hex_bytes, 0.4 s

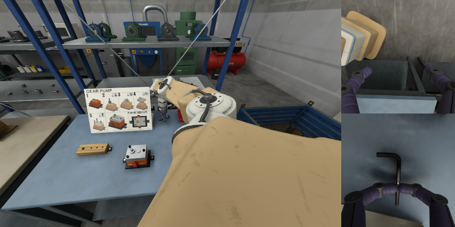R -53 608 650, 0 100 0, 36 0 -93, 0, tips 0 -9 129, 0 7 130. L -442 425 -176, 0 100 2, -98 0 -18, 97, tips 0 57 146, 0 -56 146. Base. Head -70 40. Camera 617, 0 64 77, 100 0 0

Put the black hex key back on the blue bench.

7FB7FF82C800800800FFF8008008008008008008008008008008008003BF800800800800800800800800800800800
